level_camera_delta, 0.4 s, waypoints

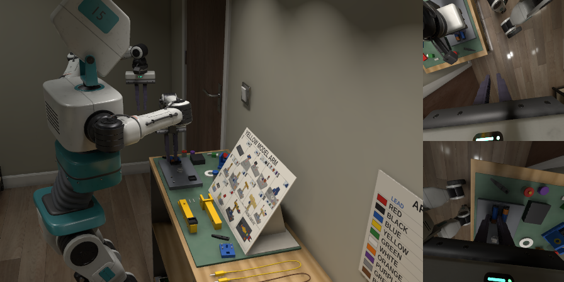R -152 853 1736, 5 98 -17, 96 0 29, 22. L -303 678 1902, 0 100 0, -99 0 -14, 18. Base. Camera 1706, 1 40 91, 100 -3 0

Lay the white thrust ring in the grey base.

R527464491504505501497 L500501500 B500500500
